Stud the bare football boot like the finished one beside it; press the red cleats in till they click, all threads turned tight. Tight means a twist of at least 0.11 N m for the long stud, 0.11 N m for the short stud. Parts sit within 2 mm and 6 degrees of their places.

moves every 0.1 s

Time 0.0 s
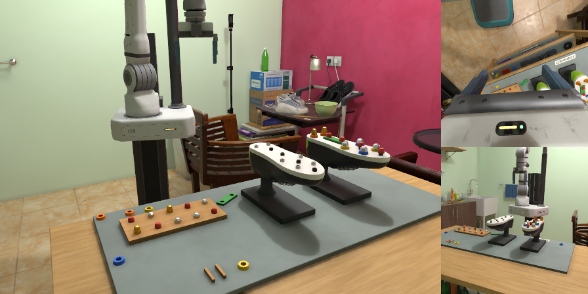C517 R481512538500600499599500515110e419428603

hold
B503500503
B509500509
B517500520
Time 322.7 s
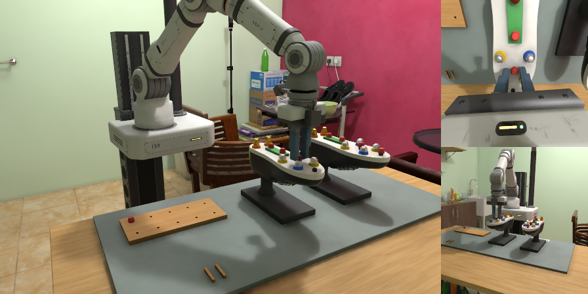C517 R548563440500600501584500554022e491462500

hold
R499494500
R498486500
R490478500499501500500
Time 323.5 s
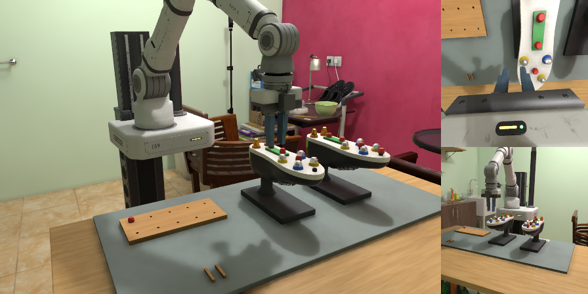C517 R531554439501600500587500549022e481453504

R446511498500505500500
R448516498500505501500
R449518497500504501500
R450521497500504500500
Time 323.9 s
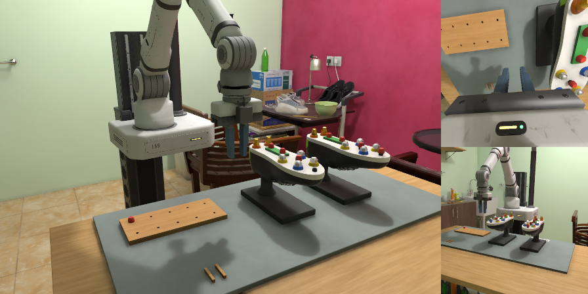C517 R508561437500600500590500543022e470448503

R450522498500505500500
R450523499500505501500
R451523498500505501500
R451523498500504500500
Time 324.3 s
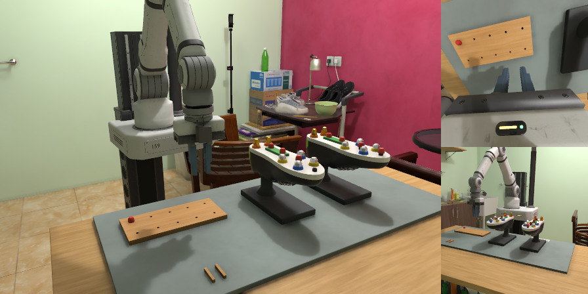C517 R486571436500600500593500536022e462448499

R451523498500504500500
R451523498500505501500
R451523498500505501500
R450523498500505500500
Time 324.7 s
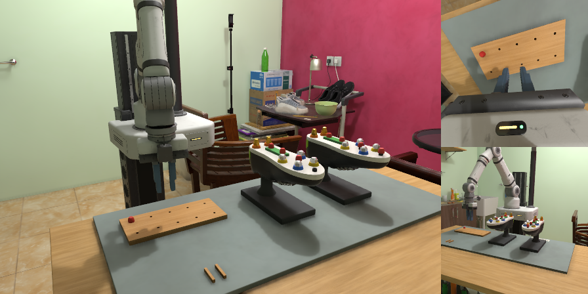C517 R465581434500600500595500530022e453450493

R451523498500505500500
R457521498500504501500
R465519499500504501500
R476514499499504501500
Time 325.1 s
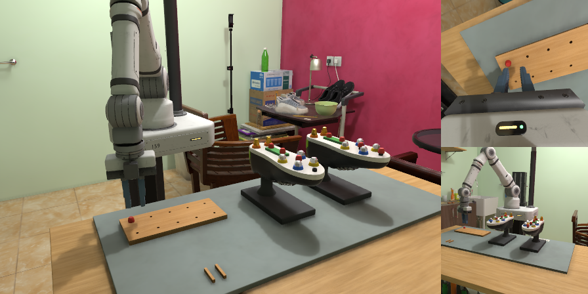C517 R447590433500600501597500524022e444455487

R486510500
R494506500500501500500
R498503500
hold
